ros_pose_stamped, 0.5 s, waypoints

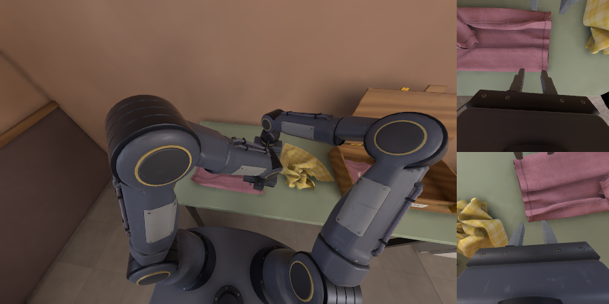R 468 -84 79, -5 0 -100, 10 99 0, 36. L 347 -59 79, 21 0 -98, -7 -100 -2, 34. Base. Camera 47 11 651, 61 9 -79, 15 -99 0
right_pose: {position: {x: 0.4680, y: -0.0838, z: 0.0792}, orientation: {x: -0.052, y: -0.998, z: 0.001, w: 0.027}}
right_gripper: {position: 0.0357}
left_pose: {position: {x: 0.3471, y: -0.0586, z: 0.0790}, orientation: {x: -0.994, y: 0.037, z: -0.106, w: 0.005}}
left_gripper: {position: 0.0339}
base: {forward: 0.0000, left: 0.0000, turn_left: 0.000}

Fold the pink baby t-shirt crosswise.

right_pose: {position: {x: 0.4631, y: -0.0786, z: 0.0333}, orientation: {x: 0.003, y: -1.000, z: 0.001, w: 0.027}}
left_pose: {position: {x: 0.3494, y: -0.0781, z: 0.0330}, orientation: {x: -0.994, y: -0.005, z: -0.106, w: -0.001}}
